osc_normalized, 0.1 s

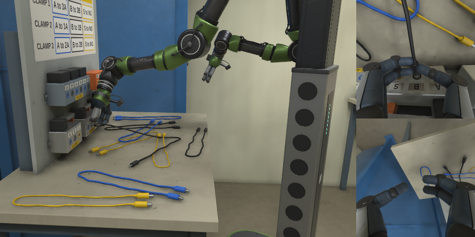R 432 -184 192, 36 13 -92, -34 94 0, 26, tips 0 -22 129, 12 21 131, -12 21 131. L 591 408 66, 19 1 -98, -31 95 -5, 6, tips 0 11 128, 12 -13 131, -12 -11 132. Base. Camera -321 1254 405, 52 -82 -25, -84 -54 1

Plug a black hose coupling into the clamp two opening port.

[0.000, 0.000, 0.000, 0.000, 0.000, 0.000, 0.58, 0.000, 0.000, 0.000, 0.000, 0.000, 0.000, 0.000, 0.000, 0.000, 0.004, 0.001, 0.006, 0.000, 0.000, 0.000, 1.00, 0.000, -0.002, -0.007, 0.000, 0.000, 0.000, 0.000, 0.000, 0.000, 0.000, 0.000, 0.000]
